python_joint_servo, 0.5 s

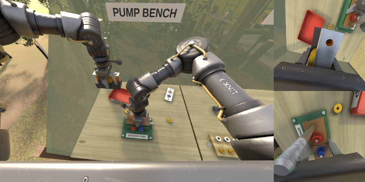R joints 97 -5 -114 116 -65 -4 123, 362 -8 84, 0 0 -100, 100 -9 0, 56. L joints 118 21 -116 102 -70 23 74, 528 171 257, 0 0 -100, -100 9 0, 56. Torso joints 777. Base. Head 0 50. Camera 128 0 648, 64 0 -77, 0 -100 0
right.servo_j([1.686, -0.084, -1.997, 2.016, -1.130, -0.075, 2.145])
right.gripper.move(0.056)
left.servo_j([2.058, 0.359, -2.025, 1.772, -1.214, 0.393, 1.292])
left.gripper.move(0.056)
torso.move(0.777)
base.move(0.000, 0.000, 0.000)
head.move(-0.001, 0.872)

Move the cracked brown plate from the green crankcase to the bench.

right.servo_j([1.846, -0.044, -1.852, 2.104, -1.185, 0.096, 2.213])
right.gripper.move(0.046)
left.servo_j([2.061, 0.360, -2.024, 1.773, -1.216, 0.395, 1.293])
left.gripper.move(0.046)
